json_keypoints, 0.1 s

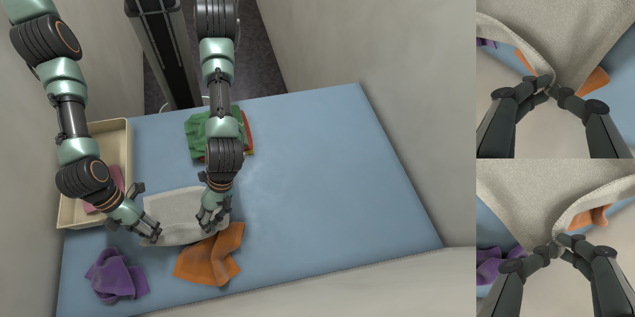R 744 -71 128, 47 24 -85, 30 86 41, 0, tips 0 -4 144, 12 9 146, -12 11 146. L 743 105 126, 43 -23 -87, -32 86 -38, 0, tips 0 -1 143, 12 -13 147, -12 -16 144. Base. Camera 840 150 760, -39 8 -92, 20 98 0
{"right": {"points": [687.5, -100.3, 229.5, 740.6, -79.9, 123.4, 746.6, -62.7, 131.6], "thumb": [0.0, -4.0, 144.2], "index": [11.5, 9.1, 145.9], "middle": [-11.5, 11.5, 146.0]}, "left": {"points": [691.4, 132.0, 231.3, 739.5, 113.3, 122.5, 746.0, 96.0, 130.1], "thumb": [0.0, -1.2, 142.6], "index": [11.5, -12.9, 146.5], "middle": [-11.5, -15.6, 144.3]}, "base": [0.0, 0.0, 0.000]}

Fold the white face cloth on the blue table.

{"right": {"points": [687.6, -100.2, 229.4, 740.7, -79.8, 123.3, 746.7, -62.6, 131.5], "thumb": [0.0, 22.5, 126.7], "index": [11.5, -12.4, 134.9], "middle": [-11.5, -10.0, 135.6]}, "left": {"points": [691.6, 132.0, 231.2, 739.6, 113.5, 122.3, 746.2, 95.8, 130.2], "thumb": [0.0, -23.3, 127.0], "index": [11.5, 11.6, 135.0], "middle": [-11.5, -0.5, 137.9]}, "base": [1.3, 0.0, 0.000]}
